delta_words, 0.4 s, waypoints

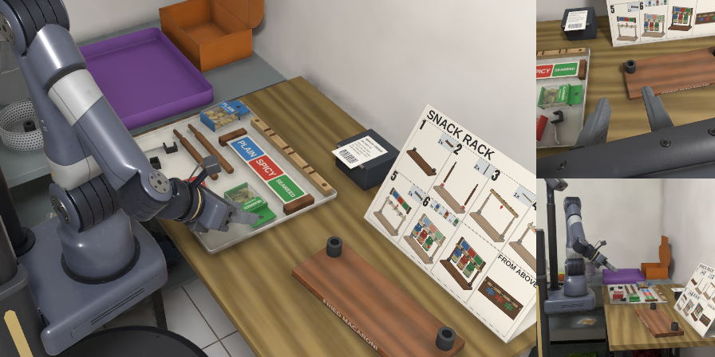R -48 881 892, 68 60 42, 63 -17 -76, 41. Base. Camera 1121, 0 67 75, 100 0 0

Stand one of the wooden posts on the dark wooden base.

R left 7 down 26 away 89 tipnear 15 ccw 17 tipleft 11
